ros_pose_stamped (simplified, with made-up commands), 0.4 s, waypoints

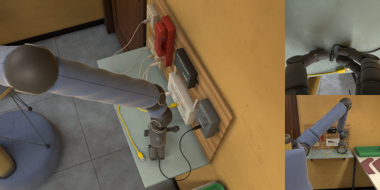R 329 -878 2, -6 5 -100, -68 -74 0, 21, tips 0 -23 158, 15 21 159, -15 21 160. Base. Camera -101 -1177 1238, 41 34 -85, 64 -77 0
pose: {position: {x: 0.3292, y: -0.8778, z: 0.0024}, orientation: {x: -0.931, y: 0.363, z: 0.035, w: 0.015}}
gripper: {position: 0.0212}
thumb: {thumb_x: 0.0000, thumb_y: -0.0225, thumb_z: 0.1583}
index: {index_x: 0.0152, index_y: 0.0212, index_z: 0.1589}
middle: {middle_x: -0.0152, middle_y: 0.0211, middle_z: 0.1599}
base: {forward: 0.0000, left: 0.0000, turn_left: 0.000}

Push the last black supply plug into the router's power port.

pose: {position: {x: 0.3296, y: -0.8767, z: 0.0002}, orientation: {x: -0.931, y: 0.362, z: 0.036, w: 0.017}}
gripper: {position: 0.0140}
thumb: {thumb_x: 0.0000, thumb_y: -0.0188, thumb_z: 0.1591}
index: {index_x: 0.0152, index_y: 0.0181, index_z: 0.1596}
middle: {middle_x: -0.0152, middle_y: 0.0161, middle_z: 0.1599}
base: {forward: 0.0001, left: 0.0000, turn_left: 0.000}
